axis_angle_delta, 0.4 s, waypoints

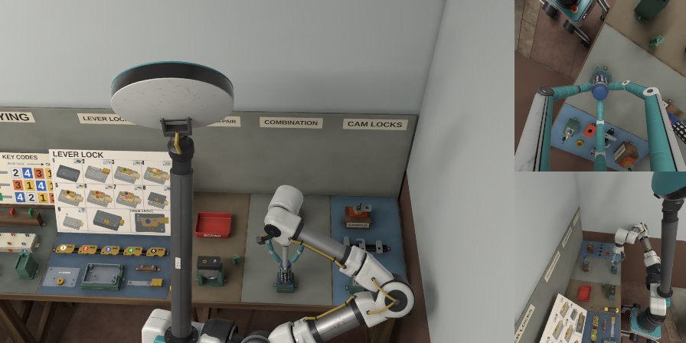R 445 -212 132, 0 0 -100, 99 17 0, 35, tips 0 -24 199, 21 12 200, -21 12 200. Base. Camera -536 -409 1668, 64 18 -74, 23 -97 -3

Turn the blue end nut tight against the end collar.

position: 0.0 0.0 0.0; rotation: 0.00 0.00 1.00 64.7; gripper: 3.5; thumb: 0.0 0.0 0.0; index: 0.0 0.0 0.0; middle: 0.1 -0.1 0.0
base: 0.0 0.0 0.0
